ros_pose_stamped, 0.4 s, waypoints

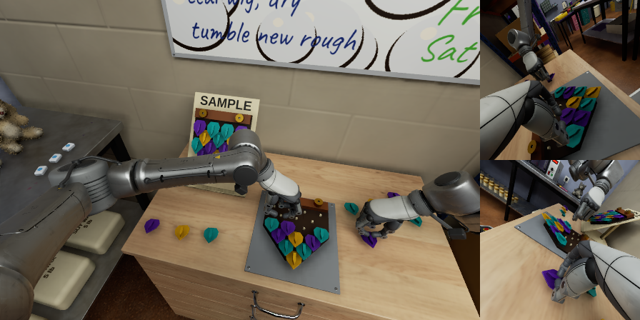R 504 -326 21, -5 6 -100, 16 99 5, 0, tips 18 41 121, 20 60 123, 7 47 78, -11 43 70. L 510 -70 73, -7 2 -100, 6 100 2, 3, tips 17 -37 121, 19 -65 123, 7 -48 72, -11 -45 65. Base. Camera 138 4 636, 72 7 -69, 9 -100 0
right_pose: {position: {x: 0.5044, y: -0.3257, z: 0.0213}, orientation: {x: -0.079, y: -0.996, z: -0.027, w: 0.027}}
right_gripper: {position: 0.0000}
right_thumb: {thumb_x: 0.0182, thumb_y: 0.0411, thumb_z: 0.1213}
right_index: {index_x: 0.0203, index_y: 0.0595, index_z: 0.1229}
right_middle: {middle_x: 0.0066, middle_y: 0.0470, middle_z: 0.0784}
right_ring: {ring_x: -0.0106, ring_y: 0.0434, ring_z: 0.0696}
left_pose: {position: {x: 0.5095, y: -0.0698, z: 0.0729}, orientation: {x: -0.030, y: -0.999, z: -0.010, w: 0.037}}
left_gripper: {position: 0.0033}
left_thumb: {thumb_x: 0.0175, thumb_y: -0.0367, thumb_z: 0.1215}
left_index: {index_x: 0.0186, index_y: -0.0649, index_z: 0.1229}
left_middle: {middle_x: 0.0070, middle_y: -0.0475, middle_z: 0.0723}
left_ring: {ring_x: -0.0107, ring_y: -0.0449, ring_z: 0.0646}
base: {forward: 0.0000, left: 0.0000, turn_left: 0.000}

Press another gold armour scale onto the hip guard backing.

right_pose: {position: {x: 0.5040, y: -0.3045, z: 0.0661}, orientation: {x: -0.079, y: -0.996, z: -0.026, w: 0.027}}
right_thumb: {thumb_x: 0.0212, thumb_y: 0.0644, thumb_z: 0.1104}
right_index: {index_x: 0.0236, index_y: 0.0391, index_z: 0.1093}
right_middle: {middle_x: 0.0066, middle_y: 0.0470, middle_z: 0.0739}
right_ring: {ring_x: -0.0106, ring_y: 0.0434, ring_z: 0.0656}
left_pose: {position: {x: 0.4973, y: 0.0292, z: 0.0757}, orientation: {x: 0.018, y: -0.999, z: 0.001, w: 0.034}}
left_gripper: {position: 0.0048}
left_thumb: {thumb_x: 0.0176, thumb_y: -0.0357, thumb_z: 0.1225}
left_index: {index_x: 0.0185, index_y: -0.0653, index_z: 0.1230}
left_middle: {middle_x: 0.0070, middle_y: -0.0476, middle_z: 0.0755}
left_ring: {ring_x: -0.0107, ring_y: -0.0439, ring_z: 0.0706}
base: {forward: 0.0001, left: -0.0001, turn_left: 0.000}
